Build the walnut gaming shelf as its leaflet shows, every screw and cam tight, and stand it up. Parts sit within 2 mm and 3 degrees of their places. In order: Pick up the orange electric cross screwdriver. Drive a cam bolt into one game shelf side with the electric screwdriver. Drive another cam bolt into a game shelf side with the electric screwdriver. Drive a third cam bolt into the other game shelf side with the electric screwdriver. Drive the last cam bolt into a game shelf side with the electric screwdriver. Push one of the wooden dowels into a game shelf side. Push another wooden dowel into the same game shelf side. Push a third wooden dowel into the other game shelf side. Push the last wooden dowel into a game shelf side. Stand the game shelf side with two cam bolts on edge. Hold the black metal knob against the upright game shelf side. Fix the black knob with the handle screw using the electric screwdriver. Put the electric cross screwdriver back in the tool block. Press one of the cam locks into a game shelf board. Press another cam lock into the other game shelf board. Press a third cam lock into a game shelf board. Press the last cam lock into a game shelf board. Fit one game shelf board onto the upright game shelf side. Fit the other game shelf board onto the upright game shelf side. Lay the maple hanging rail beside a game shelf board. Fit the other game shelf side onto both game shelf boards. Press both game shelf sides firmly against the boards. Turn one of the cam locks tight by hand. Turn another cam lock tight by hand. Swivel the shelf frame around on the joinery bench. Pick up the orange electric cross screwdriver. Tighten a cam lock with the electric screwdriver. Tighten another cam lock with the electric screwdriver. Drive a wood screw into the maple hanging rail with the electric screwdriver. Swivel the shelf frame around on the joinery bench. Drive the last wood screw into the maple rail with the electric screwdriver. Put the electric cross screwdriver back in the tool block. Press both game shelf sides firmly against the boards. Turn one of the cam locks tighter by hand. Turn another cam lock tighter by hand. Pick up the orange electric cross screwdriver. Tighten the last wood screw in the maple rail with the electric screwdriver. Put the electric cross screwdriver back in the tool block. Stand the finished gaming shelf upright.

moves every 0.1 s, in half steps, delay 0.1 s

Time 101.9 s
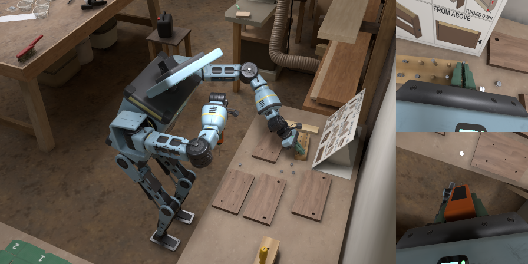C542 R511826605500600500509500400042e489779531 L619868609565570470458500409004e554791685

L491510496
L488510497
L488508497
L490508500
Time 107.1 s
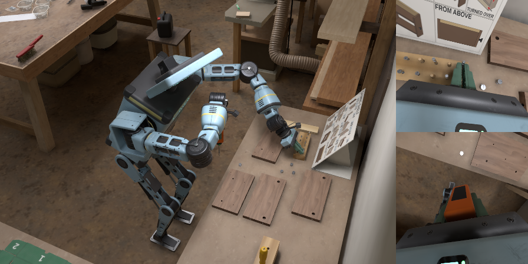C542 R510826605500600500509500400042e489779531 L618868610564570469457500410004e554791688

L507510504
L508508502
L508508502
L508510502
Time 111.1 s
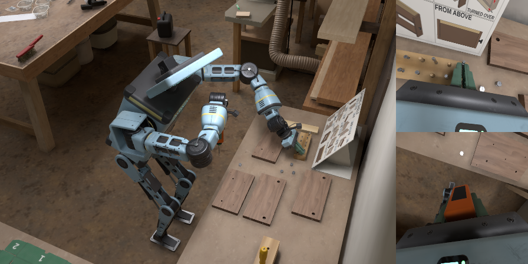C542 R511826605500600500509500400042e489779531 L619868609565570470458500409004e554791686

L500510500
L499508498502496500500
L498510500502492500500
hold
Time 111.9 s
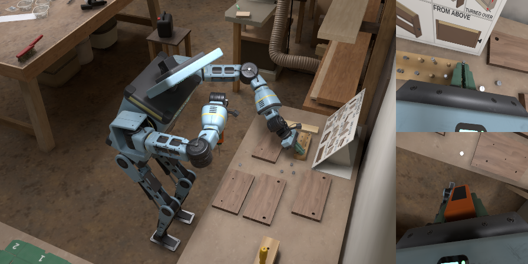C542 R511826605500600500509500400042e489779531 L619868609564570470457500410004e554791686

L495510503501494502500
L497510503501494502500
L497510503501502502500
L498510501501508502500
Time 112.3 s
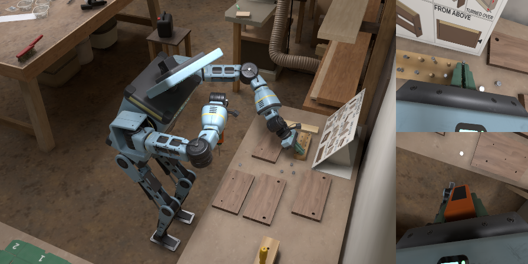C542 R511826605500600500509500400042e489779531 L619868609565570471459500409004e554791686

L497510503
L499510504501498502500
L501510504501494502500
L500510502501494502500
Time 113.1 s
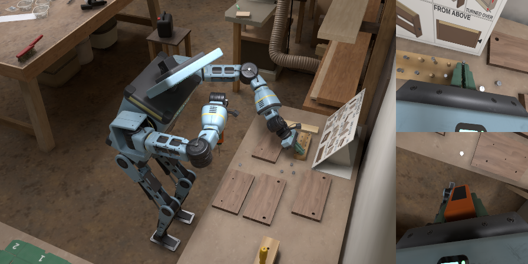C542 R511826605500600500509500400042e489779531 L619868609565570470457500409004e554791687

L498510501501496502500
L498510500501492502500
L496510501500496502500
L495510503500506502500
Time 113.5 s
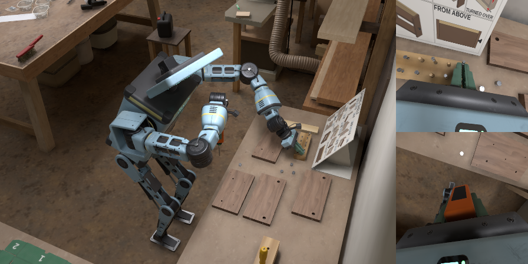C542 R511826605500600500509500400042e489779531 L619868609565570472460501409004e554791686

L496510501501508502500
L495510503
L495510505501498502500
L497510505501494502500
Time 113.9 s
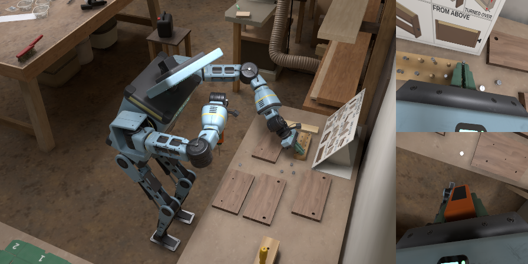C542 R511826605500600500509500400042e489779531 L619868609565570469457500410004e554791687

L499510506
L499510506501502502500
L500510506501506502500
L502510507
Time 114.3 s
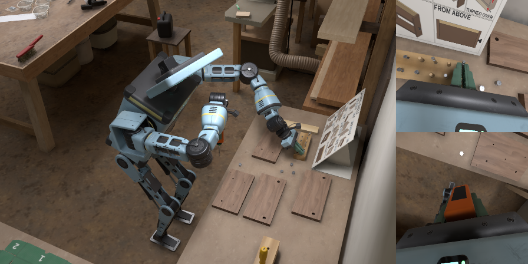C542 R511826605500600500509500400042e489779531 L618868609565570470458500409004e554792687

L505510505501498502500
L505510505502492500500
hold
L504510501501500502500
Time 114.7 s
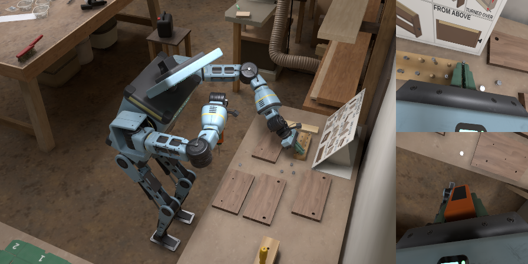C542 R510826605500600500509500400042e489779531 L619868609565570471459500409004e554792687

L504510499501506502500
hold
L500510498500500500500
L500510498500496500500
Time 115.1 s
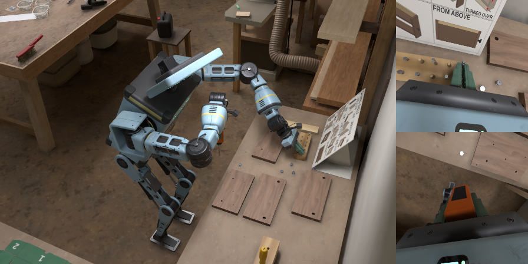C542 R510826605500600500509500400042e489779531 L619868609564570469457500410004e554792687

hold
hold
L500504498
L501504496501500502513
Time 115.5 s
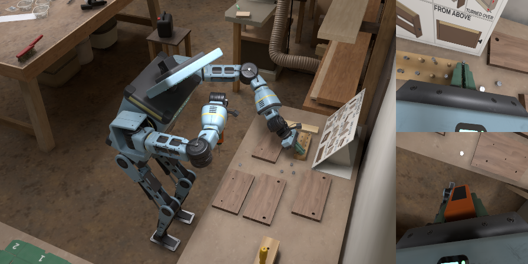C542 R511826605500600500509500400042e489779531 L619868609565570470458500409004e554792686

hold
L499504498500502500500
hold
hold
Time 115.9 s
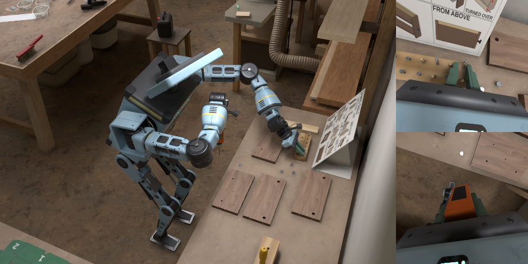C542 R511826605500600500509500400042e489779531 L619868609564570470458500409017e554792686

hold
hold
hold
hold
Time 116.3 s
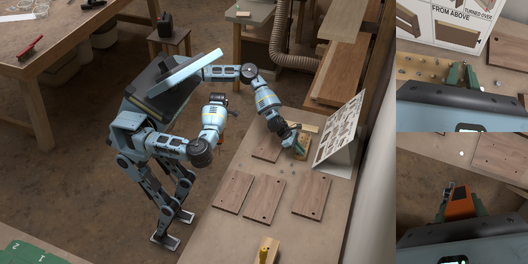C542 R511826605500600500509500400042e489779531 L619868609564570470458500409017e554792686

hold
hold
hold
hold
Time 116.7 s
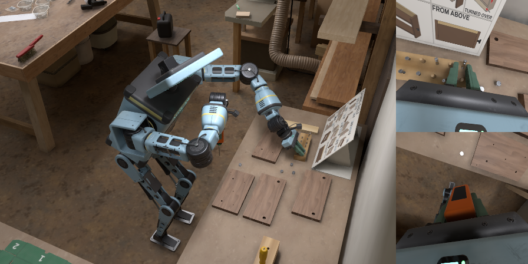C542 R511826605500600500509500400042e489779531 L619868609564570470458500409017e554792686

hold
hold
hold
hold
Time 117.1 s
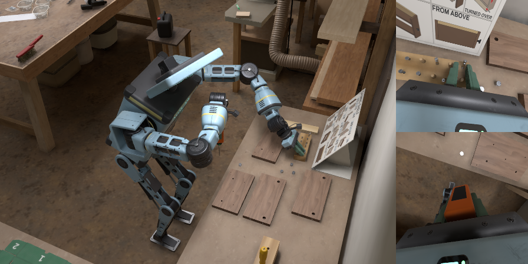C542 R511826605500600500509500400042e489779531 L619868609564570470458500409017e554792686

L497496503
L493486504
L486468507
L482456508
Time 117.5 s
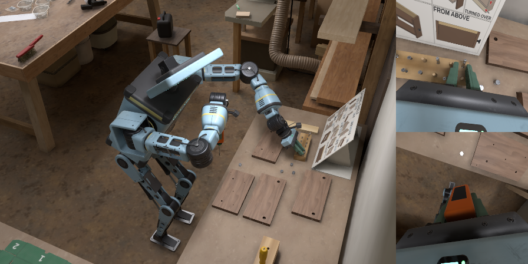C542 R511826605500600500509500400042e489779531 L617865610564571470458500409017e554789688

L482450508
L484442506
L491418504
L498396501
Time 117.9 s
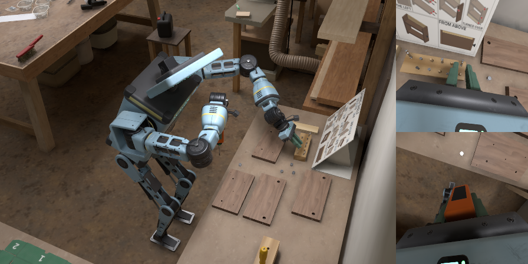C542 R511826605500600500509500400042e489779531 L614854611564571470458500409017e553784693

Re500498500 L500392500e488436514
L498400500e487442509
L500426500e490460506
L500456500
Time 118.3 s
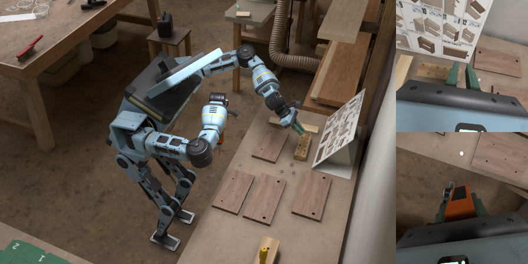C542 R511826605500600500509500400042e489779531 L614831611564570470458500409017e551771696

L500482500
L502494500
hold
hold
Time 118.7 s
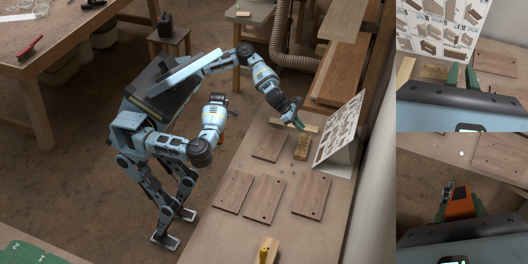C542 R511826605500600500509500400042e489779531 L614828611564571470458501409017e550768697

hold
B506503505
B517509513
B529516521
B540522528
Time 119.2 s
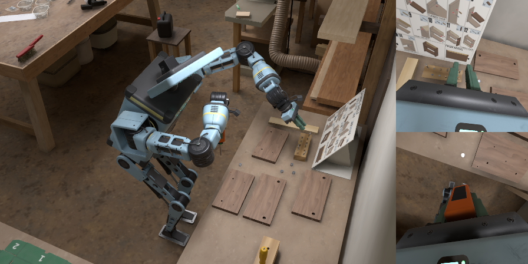C542 R513826606501600500511500401042e494779532 L617827614565570471459501409017e552768699

L506506501500500502500 B547527534
B552529538
B553530540
B552529539
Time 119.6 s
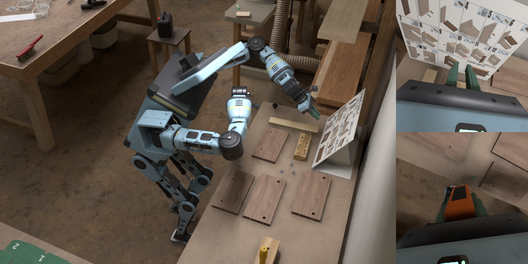C542 R543826619500600500522500402042e536779545 L645827639568571479470500405017e572768718

L500500500 B548527535
B541523530
B531518524
B521512516
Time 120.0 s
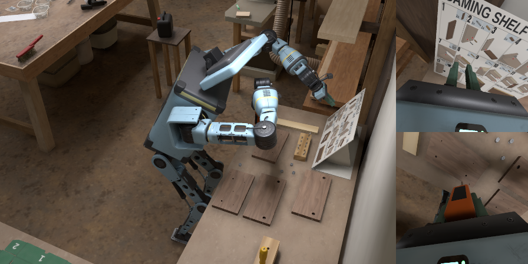C542 R568826633500600500532500405042e566779558 L668828664569571486480500402017e585768733

B510505507
hold
hold
hold
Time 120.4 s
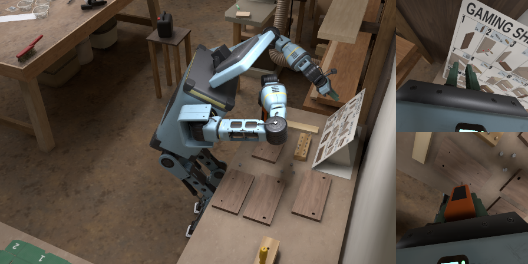C542 R572826636500600500534500406042e569779560 L671828668569571487482500402017e587768735

hold
hold
hold
hold
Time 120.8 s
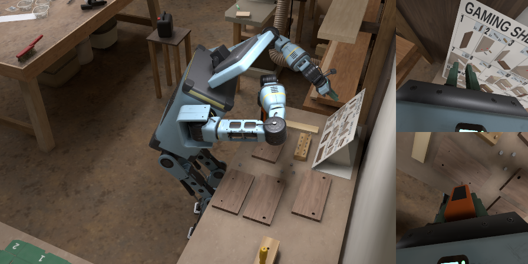C542 R572826636500600500534500406042e569779560 L671828668570571487482500402017e587768735

hold
hold
R524496485500504500500
R551492469500508500500
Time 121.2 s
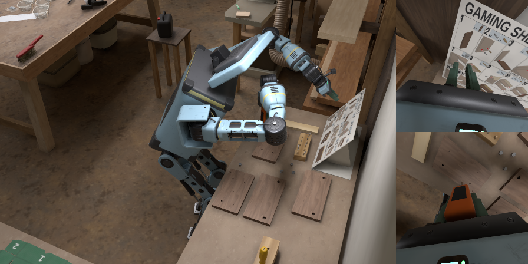C542 R573826636500600500534500406042e569779560 L671828668570571487482500402017e587768735

R580488452500514500500
R601484441500516500500
R609482436500518500500e490496473
R609484436500518500500e492492482
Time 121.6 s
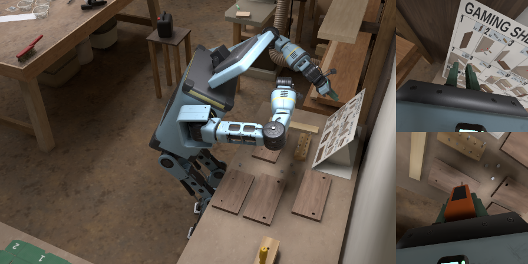C542 R591824625500600501524501403042e567780553 L671828668570571487482500402017e587768735

R609484436500518500500e496490493
R601484443500516500500e499488504
R574488459499512498500e502494509
R546494472499506498500e504498509
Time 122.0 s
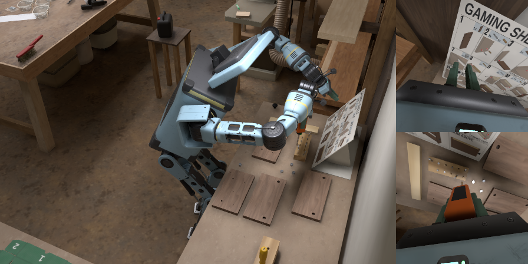C542 R615821610500600500510501400042e567778552 L671828668570571487482500402017e587768735

R522496487
R507496498500502500500
hold
hold
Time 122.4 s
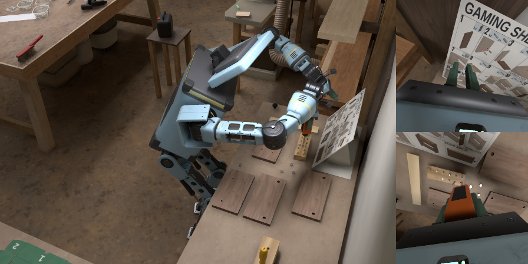C542 R618820609500600500508500400042e567778553 L671828668570571487482500402017e587768735

hold
hold
hold
R498496501
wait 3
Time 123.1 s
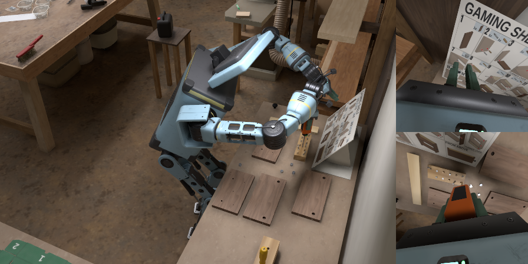C542 R618820609500600500509500400042e567778553 L671828668570571487482500402017e587768735

R504502499
R509508498
R513514497
R515518498
R511516499
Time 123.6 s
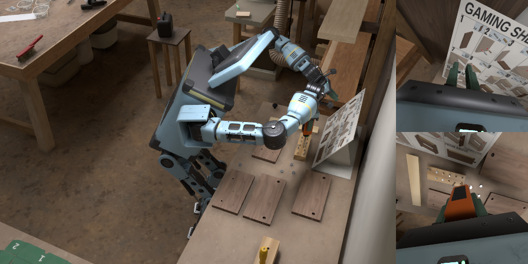C542 R620823608500600500508500400042e568780554 L671828668570571487482500402017e587768735

R504510499
hold
R500500500
hold
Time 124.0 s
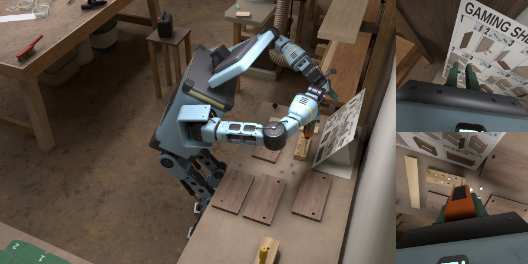C542 R621825608500600500508500400042e568781554 L671828668570571487482500402017e587768735

R500502502
R500504500
R498506500
R498506500
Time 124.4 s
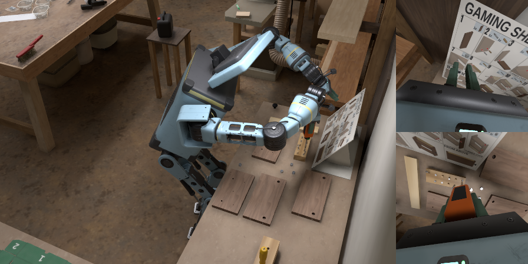C542 R621826608500600500509500400042e568781554 L671828668570571487482500402017e587768735

R500504500
R500502500
hold
hold
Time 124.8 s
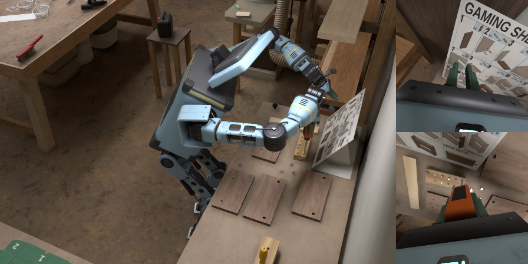C542 R621827608500600500509500400042e568782554 L671828668570571487482500402017e587768735

R500498500
hold
hold
R500500500
hold
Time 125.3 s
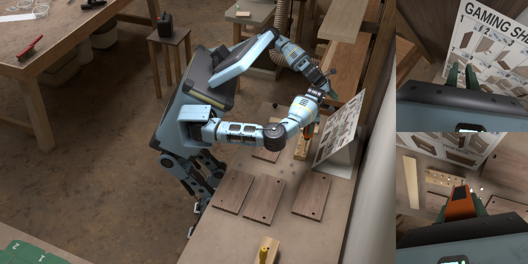C542 R621827608500600500509500400042e568782554 L671828668570571487482500402017e587768735

R500502500
hold
R500500500
hold
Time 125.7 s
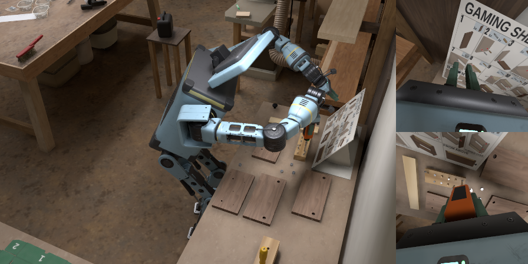C542 R621828608500600500509500400042e568782553 L671828668570571487482500402017e587768735

hold
R500494500
R500488500
R500478500
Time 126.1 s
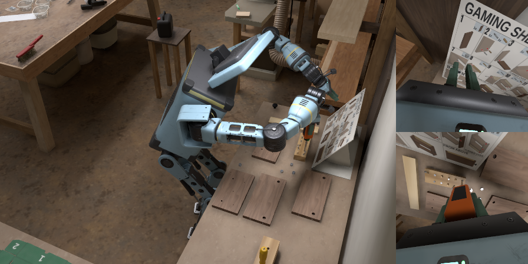C542 R621827608500600500508500400042e568782554 L671828668570571487482500402017e587768735

R498472501
R494462500
R490456500e496472499
R492468498
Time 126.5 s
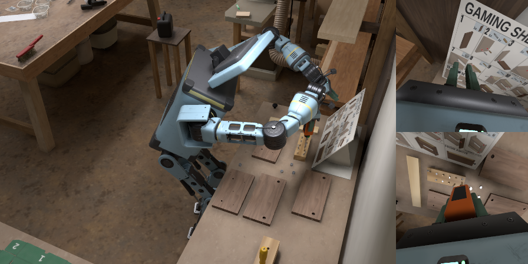C542 R620821608500600500509500400042e568780554 L671828668570571487482500402017e587768735

R496490499498498500500
hold
R500498500500500500500
hold
